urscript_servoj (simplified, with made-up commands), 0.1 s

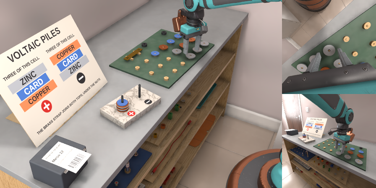R joints 1 2 111 0 67 7, 652 -13 53, 0 0 -100, 14 99 0, 55. Camera -182 1039 775, 60 -54 -59, -67 -75 1
servoj([0.0214, 0.0380, 1.9360, -0.0020, 1.1683, 0.1201])
rq_move(127)

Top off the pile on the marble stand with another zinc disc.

servoj([0.0213, 0.0475, 1.9558, -0.0022, 1.1391, 0.1204])
